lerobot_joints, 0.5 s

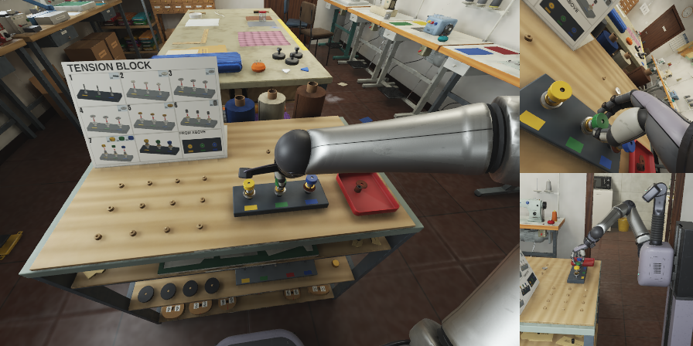R joints 156 36 38 127 -90 -55 89, 453 -99 90, 0 0 -100, 98 -18 0, 21, tips 9 22 104, 21 54 105, 5 56 106, -8 35 48. Torso joints 619. Base. Head -7 47. Camera 130 -9 471, 68 -8 -73, -12 -99 0
{"j1.pos": 156.0, "j2.pos": 35.6, "j3.pos": 37.6, "j4.pos": 126.9, "j5.pos": -90.5, "j6.pos": -55.5, "j7.pos": 89.0, "grip.pos": 26, "thumb_x.pos": 9.4, "thumb_y.pos": 22.0, "thumb_z.pos": 104.2, "index_x.pos": 21.0, "index_y.pos": 54.3, "index_z.pos": 105.1, "middle_x.pos": 5.3, "middle_y.pos": 56.5, "middle_z.pos": 105.6, "ring_x.pos": -8.2, "ring_y.pos": 34.5, "ring_z.pos": 48.1, "t1.pos": 618.8, "forward.pos": 0.0, "left.pos": 0.0, "turn_left.pos": 0.0, "pan.pos": -6.8, "tilt.pos": 46.9}

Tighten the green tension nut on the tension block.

{"j1.pos": 156.3, "j2.pos": 34.3, "j3.pos": 37.6, "j4.pos": 126.9, "j5.pos": -90.2, "j6.pos": -56.8, "j7.pos": 92.4, "grip.pos": 8, "thumb_x.pos": 13.7, "thumb_y.pos": 25.8, "thumb_z.pos": 103.8, "index_x.pos": 19.6, "index_y.pos": 52.4, "index_z.pos": 104.9, "middle_x.pos": 5.1, "middle_y.pos": 52.8, "middle_z.pos": 105.0, "ring_x.pos": -8.2, "ring_y.pos": 34.8, "ring_z.pos": 47.8, "t1.pos": 618.8, "forward.pos": -0.2, "left.pos": -0.1, "turn_left.pos": 0.0, "pan.pos": -6.8, "tilt.pos": 46.9}
